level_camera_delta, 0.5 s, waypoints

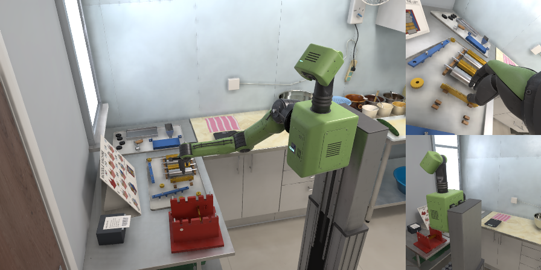R -145 1054 1491, 1 100 5, -20 -5 98, 17, tips 15 31 124, 23 63 125, 6 63 126, -10 40 66. Base. Camera 1973, -2 49 87, 100 3 0

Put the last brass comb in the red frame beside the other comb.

R503499501500500500501t500500501m500500500r500500499 B515500499
